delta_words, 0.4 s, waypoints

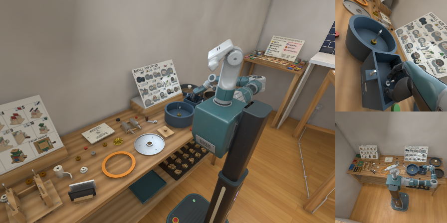R 270 723 1257, -5 100 6, -100 -4 -9, 24, tips 16 26 124, 24 65 125, 6 65 125, -10 41 64, -22 40 57. Base. Camera 815, 3 55 83, 100 -5 0

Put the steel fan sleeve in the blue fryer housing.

R up 62 tipaway 0t499501500i500500500m500500500r500499502l500500501 B500500500
